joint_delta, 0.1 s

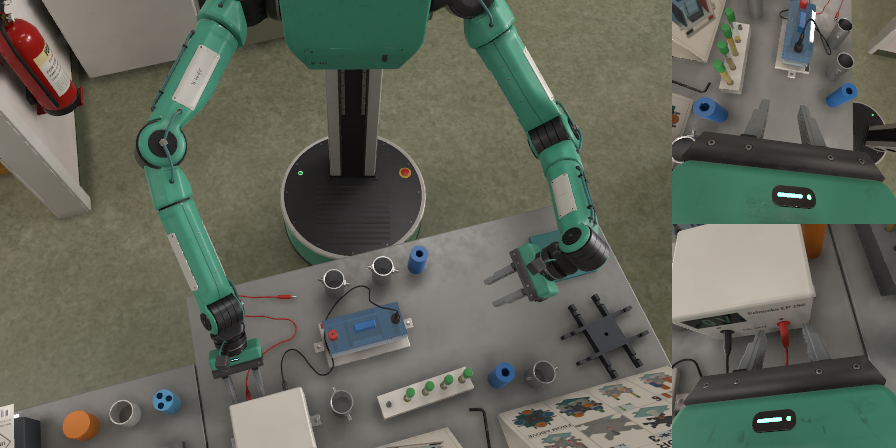R joints 81 25 -117 52 -102 16 30, 883 -238 44, 69 21 -69, 28 -96 -1, 50. L joints 41 35 -16 81 81 -92 123, 687 302 187, 18 -67 -72, -97 -26 0, 40. Torso joints 758. Camera 1097 -9 1361, -44 -2 -90, -1 100 -2

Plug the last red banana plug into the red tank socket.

R531536481575421507589500 L499500500501500500500500
